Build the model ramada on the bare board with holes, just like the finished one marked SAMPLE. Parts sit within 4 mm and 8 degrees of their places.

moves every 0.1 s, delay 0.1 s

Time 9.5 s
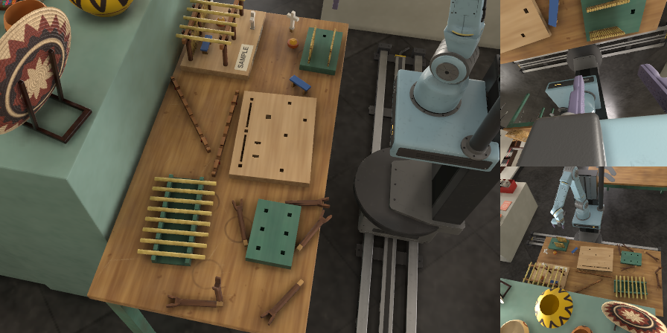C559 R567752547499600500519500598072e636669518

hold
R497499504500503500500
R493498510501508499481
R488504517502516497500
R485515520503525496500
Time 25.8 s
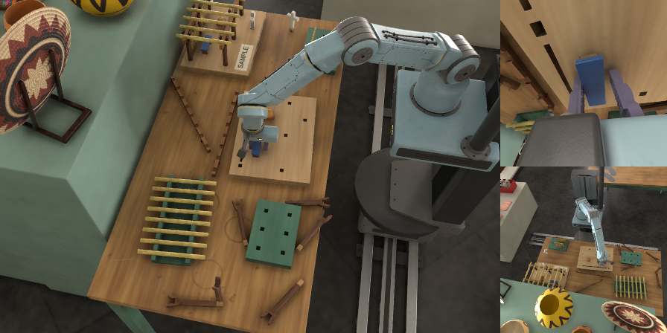C559 R504819462500600499599500487035e569722479

hold
hold
R499500500
R498497500
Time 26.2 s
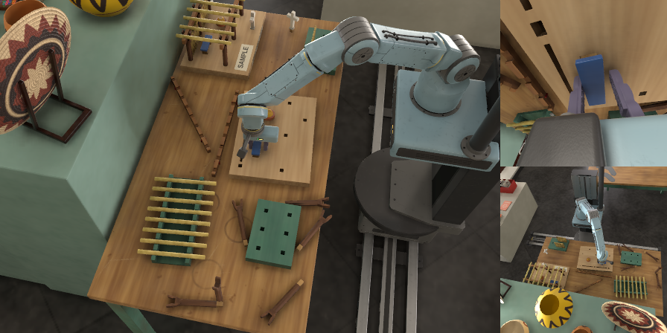C559 R504819462500600499599500487035e569722479

R498487500
R500476498500499501500
R507475490500491503500
R515481482501482505491e516476498
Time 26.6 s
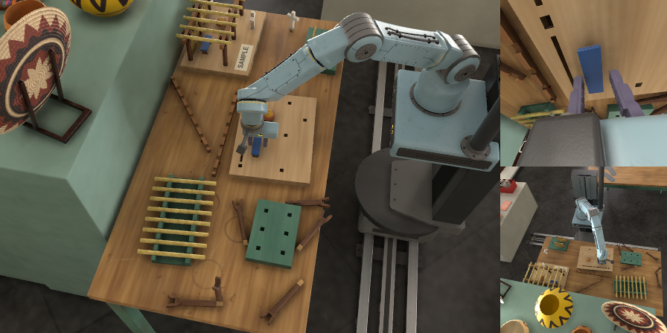C559 R504812461499600499599501489035e571719479

R522489474502475507500
R525496470502470509500
R528501466503467510500
R527502467505467510500
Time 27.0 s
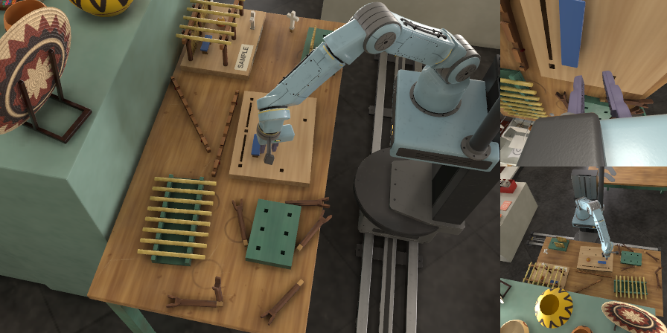C559 R513808450487599499595513529026e579709476

R527503467507467510500
R527504467508468510500
R528504467508469510500
R528503467510469510500
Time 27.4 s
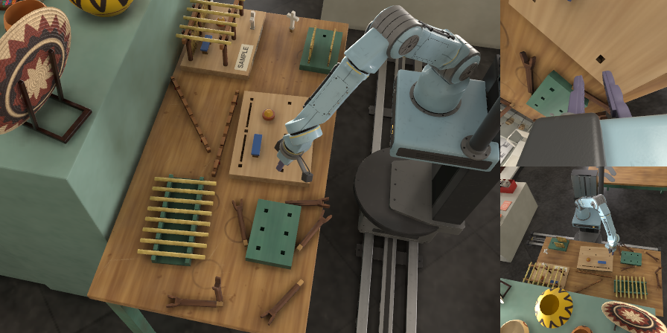C559 R525810435472596499566520573026e588704467

R527504468511469510500
R527506468512470510500
R526509470513471510500
R523512472513474510500
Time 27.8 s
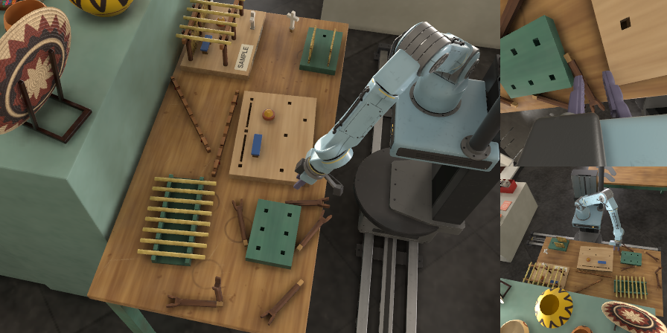C559 R537812421458591498522512597026e601703452

R516515480510482507500
R510515489506490504500
R504510496
hold
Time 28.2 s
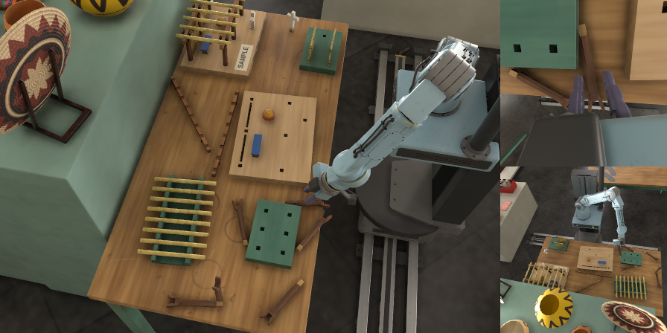C559 R544818414450587498498500600026e614709437

R499500500500500500500
hold
R500502500
R500510500
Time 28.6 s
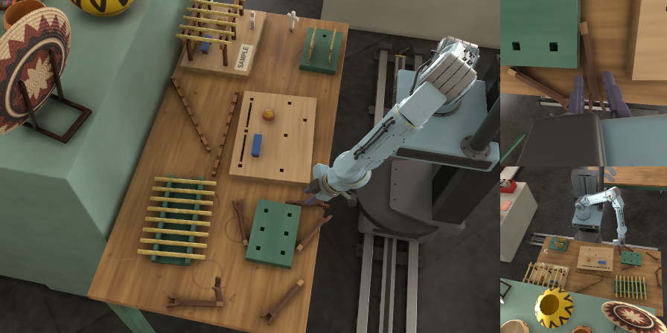C559 R544818413450587498498500600026e614710436

R499518500
R499519501500500501500
R500514502
R501507501
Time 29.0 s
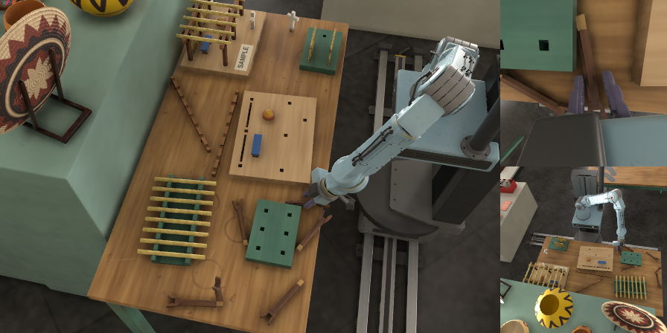C559 R544825414449586498498500600026e615715431

hold
R500500501
R500500501500500500474
hold
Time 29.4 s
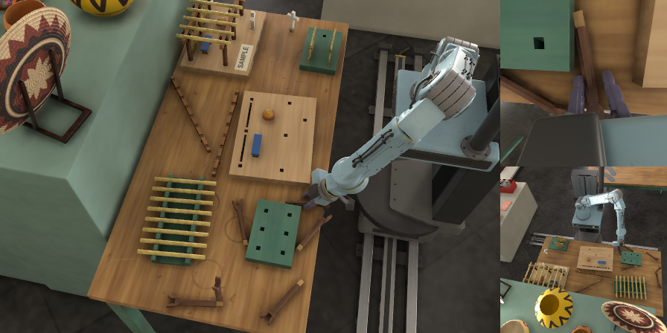C559 R544826414449586498498500600026e615717430

hold
hold
hold
hold
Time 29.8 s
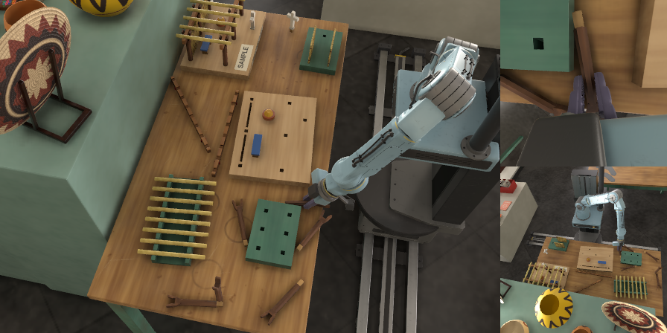C559 R544826414449586498498500600015e615717430

hold
hold
R500487499
R499473501501500499500
R497463508505497498500e487467534
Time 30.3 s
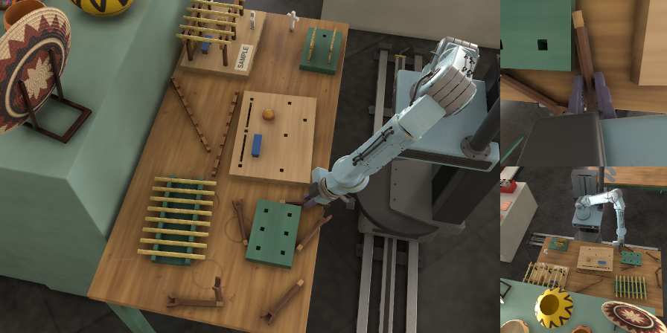C559 R544823414449586499498500600015e615715431

R493462518510494496500e480466542
R488466531516491493500e473472546
R484473541520488490500e471481544
R482480547522486487500e473490538
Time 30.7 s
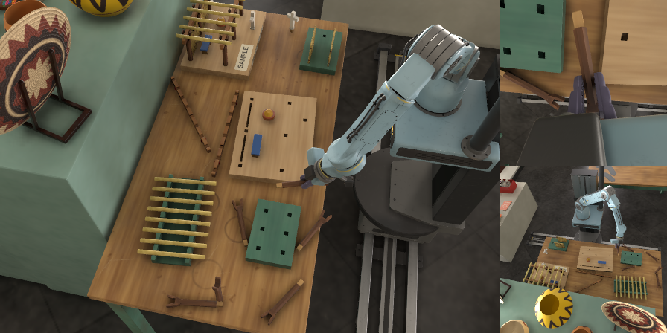C559 R540807424456589510487482598015e607701448

R481484550523485486500
R481487551522485485500
R480488553522485484500
R480489552520486483500
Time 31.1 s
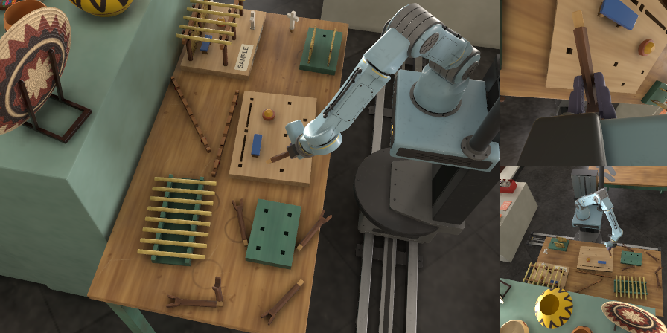C559 R531800446470590532459458581015e597699462

R480488552520486483500
R480488552519486482500
R480487551519486480500
R479487552518487479500
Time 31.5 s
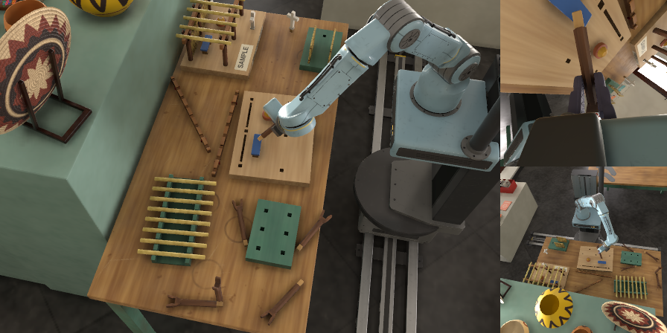C559 R523795469485584553432452556015e589701470

R479487552517487478500
R480488552516488478500
R480490551516488477500
R479495551516489476500
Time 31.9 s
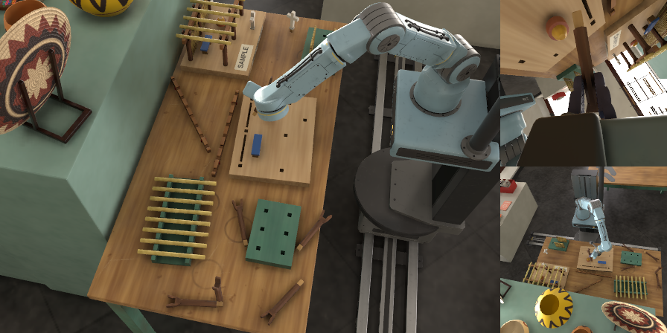C559 R514790492499571571411468531015e581708474

R479500550515491476500
R484511541511493479500
R488520530509494484500
R493522516505496491500
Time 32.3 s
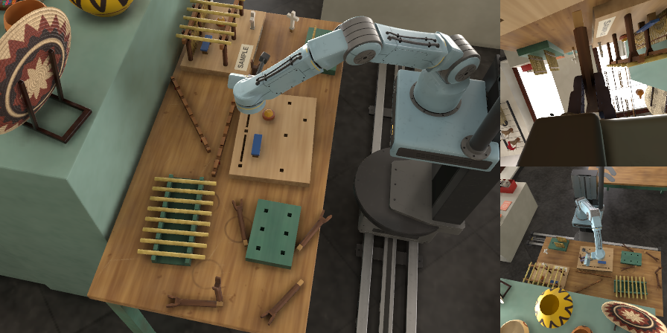C559 R506792511511554583401495515015e571721477

R498520505
R500511500
R500504499500500500500
hold
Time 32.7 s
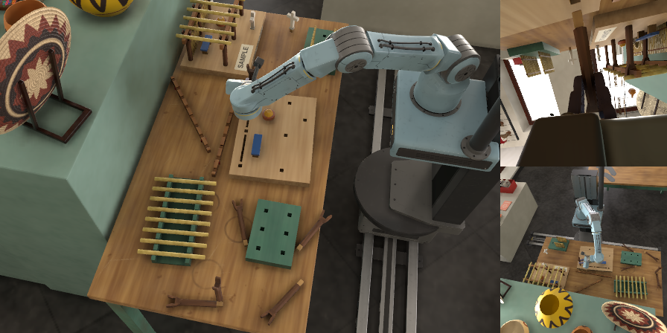C559 R505799514511551585401500513015e567728477

R500500500
hold
R500504500
R500507500
R500509500
R500509500
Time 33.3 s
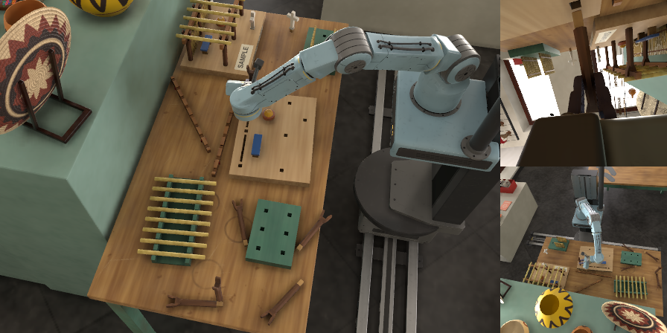C559 R505800514511551585401500513015e566729477

R500506500
R500503500
R500501500
hold
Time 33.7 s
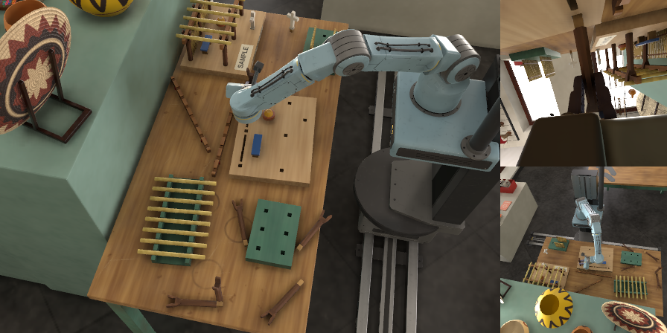C559 R505803514511551585401500513015e566731477

hold
R500503500
R500506500
R500507500
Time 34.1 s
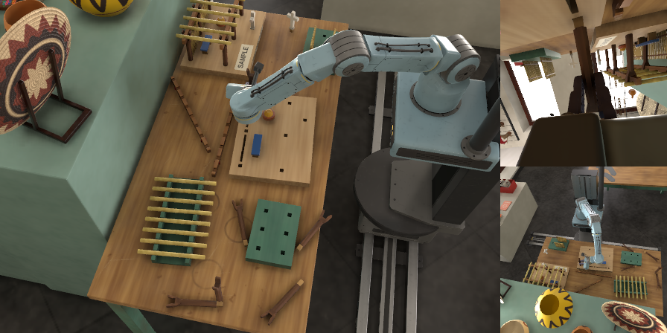C559 R505804514511551585401500513015e565731477

R500506500
R500504500
hold
hold
